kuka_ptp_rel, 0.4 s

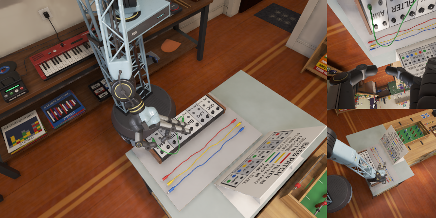R joints 37 39 -4 114 -90 -22 -5, 658 -394 1037, 54 -2 -84, 42 87 24, 19, tips 0 -22 158, 30 122 159, 0 20 160, -30 125 157. Torso joints 660. Base. Camera 941 -616 1787, -42 39 -82, 74 67 -6

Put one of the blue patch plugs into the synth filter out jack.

PTP_REL {A1 -8.60, A2 1.32, A3 -5.48, A4 -0.91, A5 20.39, A6 5.61, A7 -3.32}
SET_torso({t1 -0.8})
